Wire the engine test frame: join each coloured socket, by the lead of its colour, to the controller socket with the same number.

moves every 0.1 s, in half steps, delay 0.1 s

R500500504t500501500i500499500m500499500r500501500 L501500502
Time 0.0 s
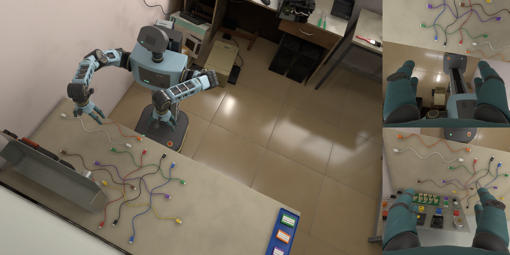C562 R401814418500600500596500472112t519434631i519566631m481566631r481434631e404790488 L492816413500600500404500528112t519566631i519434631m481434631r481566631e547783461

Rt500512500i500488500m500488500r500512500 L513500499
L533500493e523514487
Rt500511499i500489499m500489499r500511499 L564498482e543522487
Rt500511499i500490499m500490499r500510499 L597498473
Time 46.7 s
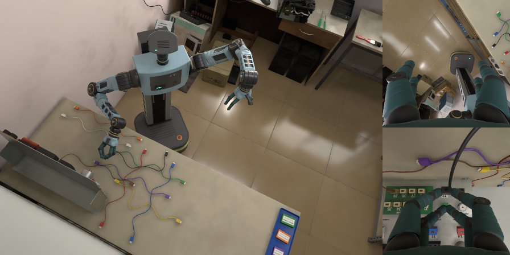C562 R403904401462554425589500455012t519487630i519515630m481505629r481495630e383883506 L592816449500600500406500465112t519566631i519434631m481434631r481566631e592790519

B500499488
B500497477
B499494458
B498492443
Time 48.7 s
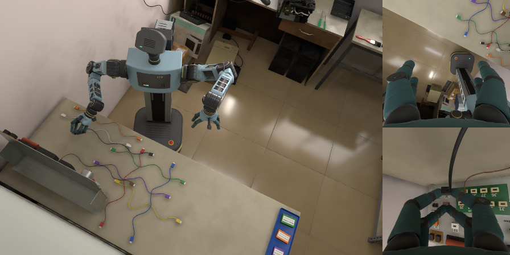C562 R355904440437554444566500425012t518487630i519514630m481505629r481495630e374883545 L548816415500600500400500502112t519566631i519434631m481434631r481566631e574790481

Ri502471483
Ri502471483
Ri501471483
R485498502500496500500i501471483
R463498500500492500500i501471483
R429496501498484501500i501471483
R396494499498476501500i501471483
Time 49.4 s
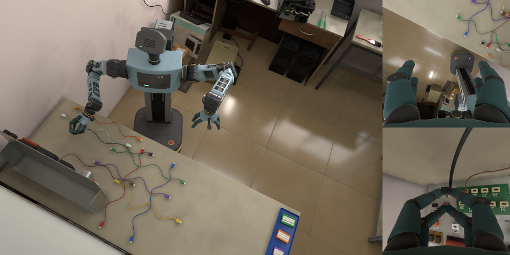C562 R351904440439554443568500427012t518487630i519514630m481505629r481495630e374881546 L548816415500600500400500502112t519566631i519434631m481434631r481566631e574790481

R373492487497468502500i501470482m500475483r500526482e472448523
R363492469497464502500t501522489i501465477m500469478r500531477e458450499
R372494439495462503500t501526486i501461471m500465472r500535471
R390498411495462503500t500529483i501457465m500461466r500538465
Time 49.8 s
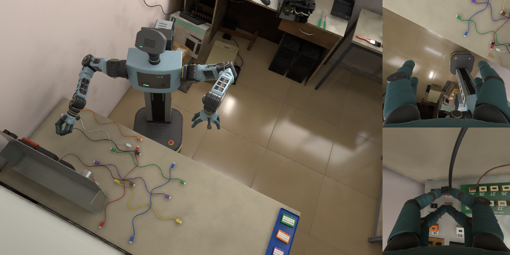C562 R331903436450553432581500441011t518487630i519514630m481505629r481495630e369874550 L548816415500600500400500502112t519566631i519434631m481434631r481566631e573790481

R410506394495466503500t500532479i501454459m500459459r500541458
R430520393497470502500t500535475i501452452m500457452r500543451
R448534412498480504500r500544451
R466546439499488503500i501452451m500456452
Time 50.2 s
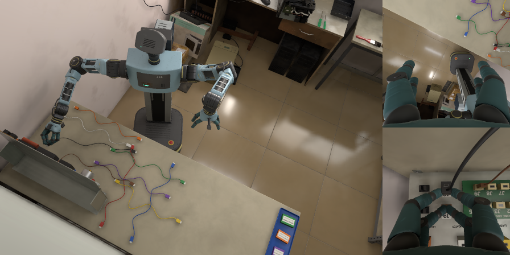C562 R317906418464551422591499458010t519487630i519514630m481505629r481496629e356863536 L548816415500600500400500502112t519566631i519434631m481434631r481566631e573790481

R478550464i501452451
R488550479
R493538488
hold
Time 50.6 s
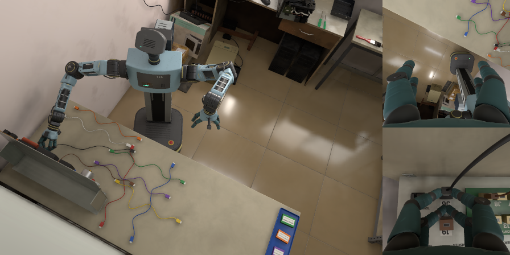C562 R313914411466550420592500461010t519487630i519514630m481504629r481496629e352860524 L548816415500600500400500502112t519566631i519434631m481434631r481566631e574790481

Rt500534477i501452452m500457453r500543452
Rt500530482i501455461m500460462r500540461
Rt500525486i501460469m500465470r500535470
Rt500520491i501466478m500471479r500529479
Rt500516493i501471483m500476484r500524484
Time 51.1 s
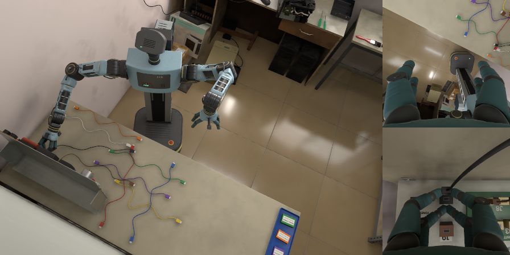C562 R313916410466551421592500461011t519487630i519514630m481505629r481496630e352862523 L548816415500600500400500502112t519566631i519434631m481434631r481566631e574790481

Ri502471483
Ri502471483
R502496503i502471483
Ri502471483
Ri502471483
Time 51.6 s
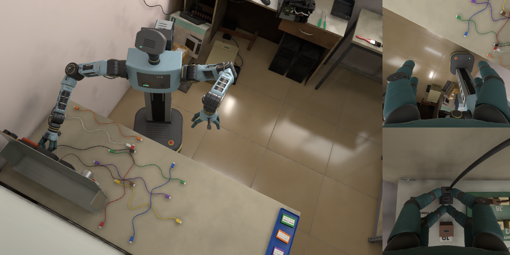C562 R313916410466551421592500461012t519486630i519514630m481505629r481495630e352862523 L548816415500600500400500502112t519566631i519434631m481434631r481566631e574790481

Ri502471483
R501498502i502471483
Ri502471483
R500494500i502471483
R498486492i502471483
R496480484499500498500i502471483
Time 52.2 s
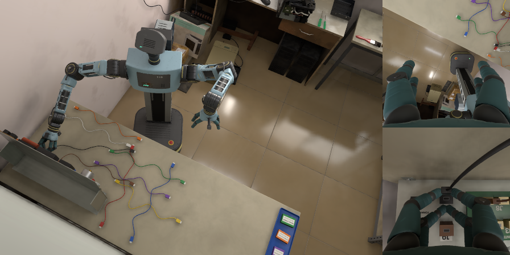C562 R312916410466551421592500461012t519486630i519514630m481505629r481495630e352861523 L548816415500600500400500502112t519566631i519434631m481434631r481566631e574790481

R494478481i502471483
R493482479i502471483
R493488483i502471483
R493494488i502471483
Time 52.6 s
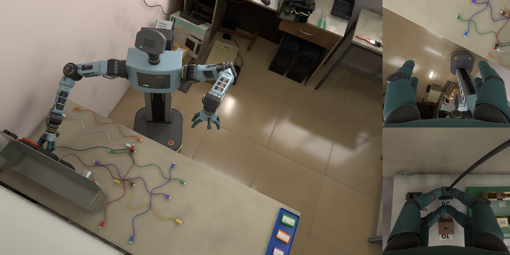C562 R311913406467551420592499461012t519486630i519514630m481505629r481495630e351858520 L548816415500600500400500502112t519566631i519434631m481434631r481566631e574790481

R495496491i502471483
Rt500520491i502468480m500472481r500528480
R497498495t499524488i502463474m500467475r500533474
Rt499527484i502459468m500463469r500537468
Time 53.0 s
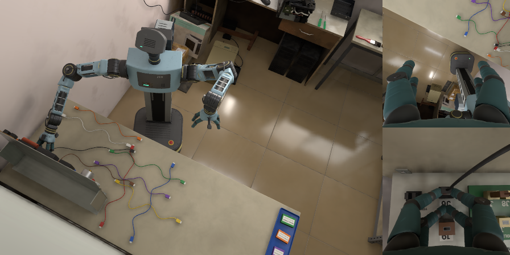C562 R311912405467551421592499461011t519487630i519514630m481505629r481495630e350857517 L548816416500600500400500502112t519566631i519434631m481434631r481566631e574790481

Rt500531481i501456462m500460463r500540462
Rt500534477i501454456m500458456r500543455
Rt500535475i501452452m500457452r500544451
Ri501452452
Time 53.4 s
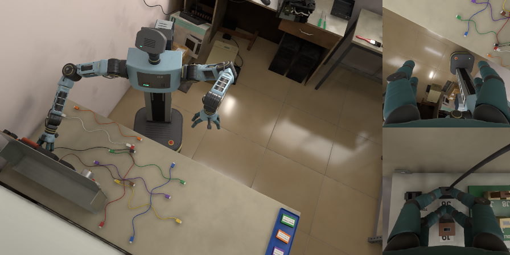C562 R310913405467551421592499461010t518487630i519513630m481504629r481496630e350857517 L548816415500600500400500502112t519566631i519434631m481434631r481566631e573790481

Ri501452452
Rt500535476i501452452m500457452
R497498490496500500500
R494500485496498500500
R491502480
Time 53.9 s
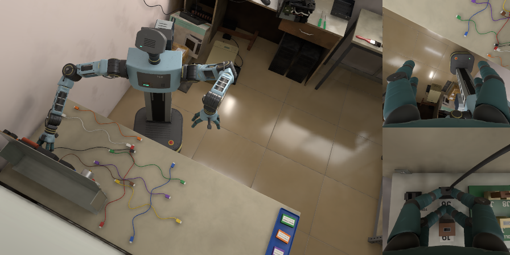C562 R310913405467551421592499461010t518487630i519513630m481504629r481496630e350857517 L548816416500600500400500502112t519566631i519434631m481434631r481566631e573790481

R490502478495496503500
R492502482t501536474i500452455
R490504483
hold
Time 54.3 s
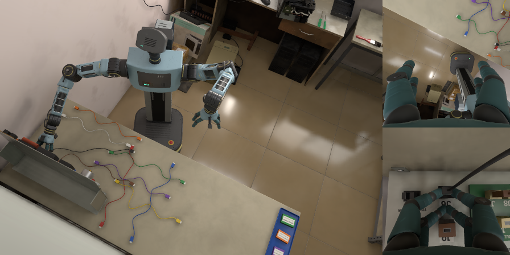C562 R310912404468550419593499462010t519488629i519515630m481504629r481496630e350857514 L549815416500600500400500502112t519566631i519434631m481434631r481566631e573790481

R492506486
hold
hold
R498504492498502501500t499523487i500462475m500466473r500534472
R502500499500504500500t500506497i500490496m500491495r500510495
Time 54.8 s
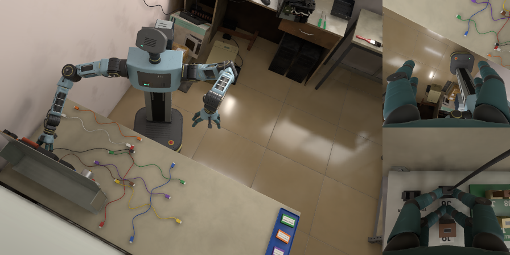C562 R309912404468550419593499463010t520489628i519515630m481504629r481496630e350856513 L548815416500600500400500502112t519566631i519434631m481434631r481566631e573790481

R503500501t500499500i500502500m500501500r500499500
R504498502t500497500i500504500m500503500r500497500
R505498504i500504500m500503500r500497500
hold
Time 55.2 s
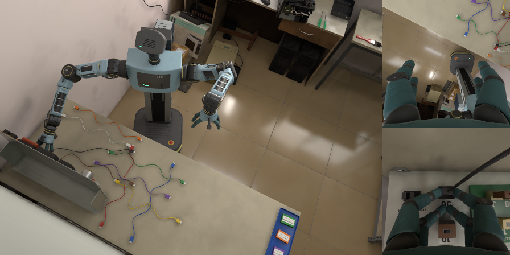C562 R310913403467551420592499461016t520486629i519518630m481507630r481493630e350856515 L548816415500600500400500502112t519566631i519434631m481434631r481566631e573790481

Ri500499500
R504496507500500500500i500497500
R511496515
R518494529t500495500i500502500m500509500r500491500
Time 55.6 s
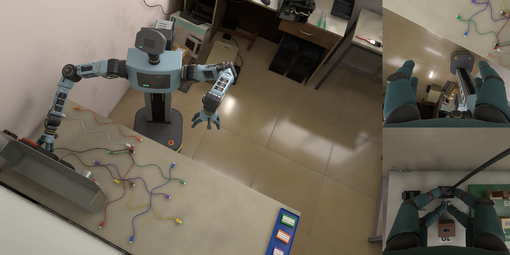C562 R310912404467550420592499461018t519484629i519519630m481509630r481491630e350857516 L548816415500600500400500502112t519566631i519434631m481434631r481566631e574790481

R528488549501500502500t500493502i500504501m500512501r500488501
R535482565t499492502m500511501r500489501
R539472577501502502500t499498502i500503501m500507501r500493501
R541468580r500496500e532520592
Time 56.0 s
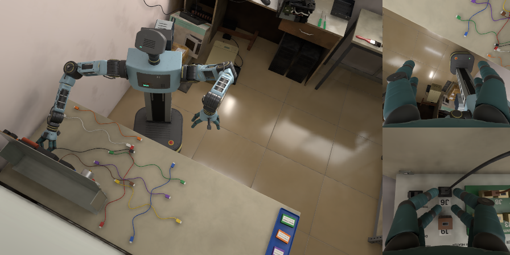C562 R314911410467551421592499461027t519478630i519521631m481519630r481482631e351858524 L548816415500600500400500502112t519566631i519434631m481434631r481566631e574790481

R535468570503502501500t500501500e534526577
R526476554e533528559
R515484531
R508494514
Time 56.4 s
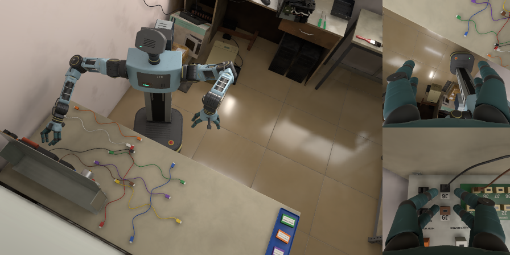C562 R319906423466552422592500460028t519478631i519522631m481522631r481478631e357862538 L548816415500600500400500502112t519566631i519434631m481434631r481566631e574790481

hold
hold
hold
hold
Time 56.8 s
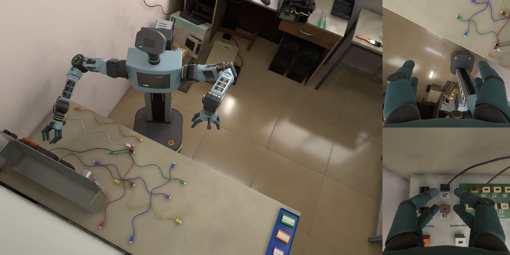C562 R320906424466552422592500460028t519478631i519522631m481522631r481478631e358863540 L548816415500600500400500502112t519566631i519434631m481434631r481566631e574790481

Re507516501
Re521542500
R501498502e537570497
Re550588490
Re558594481
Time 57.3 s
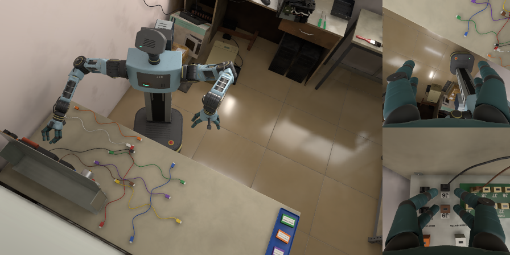C562 R320906424466552422592500460028t519478631i519522631m481522631r481478631e361869540 L548816415500600500400500502112t519566631i519434631m481434631r481566631e574790481

Re564596471
Re564588464
hold
Re527532482
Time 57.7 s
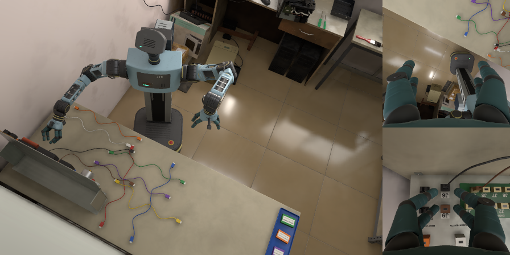C562 R320906424466552422592500460028t519478631i519522631m481522631r481478631e371884537 L548816415500600500400500502112t519566631i519434631m481434631r481566631e574790481

hold
hold
R501498502
hold
